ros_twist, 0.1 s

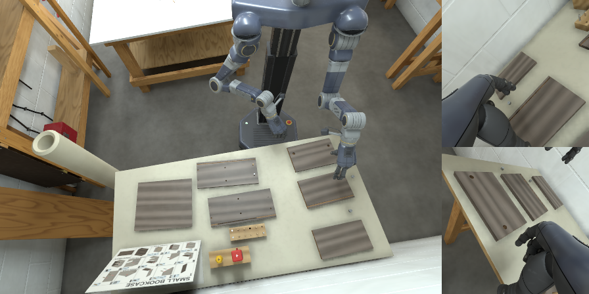R 346 -34 889, 1 1 -100, 76 65 1, 47, tips 15 4 124, 15 90 126, 7 43 74, -10 40 66, -21 39 59. L 569 190 1000, 0 0 -100, -100 0 0, 96, tips 15 12 123, 23 -106 124, 6 -106 125, -10 -40 66, -21 -39 60. Base. Camera 921 -238 2031, -39 -8 -91, -3 100 -8

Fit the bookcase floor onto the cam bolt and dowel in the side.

right_twist: {linear: {x: 0.076, y: 0.039, z: -0.041}, angular: {x: 0.33, y: 0.19, z: -0.31}}
right_gripper: {position: 0.048}
right_thumb: {thumb_x: 0.000, thumb_y: 0.000, thumb_z: 0.000}
right_index: {index_x: 0.000, index_y: 0.000, index_z: 0.000}
right_middle: {middle_x: 0.000, middle_y: 0.000, middle_z: 0.000}
right_ring: {ring_x: 0.000, ring_y: 0.000, ring_z: 0.000}
right_little: {little_x: 0.000, little_y: 0.000, little_z: 0.000}
left_twist: {linear: {x: -0.002, y: 0.033, z: -0.051}, angular: {x: -0.14, y: -0.16, z: -0.38}}
left_gripper: {position: 0.084}
left_thumb: {thumb_x: 0.000, thumb_y: -0.056, thumb_z: 0.005}
left_index: {index_x: -0.004, index_y: 0.061, index_z: 0.001}
left_middle: {middle_x: 0.000, middle_y: 0.056, middle_z: 0.000}
left_ring: {ring_x: 0.000, ring_y: 0.000, ring_z: 0.000}
left_little: {little_x: 0.000, little_y: 0.000, little_z: 0.000}
cmd_vel: {linear: {x: 0.000, y: 0.000}, angular: {z: 0.00}}
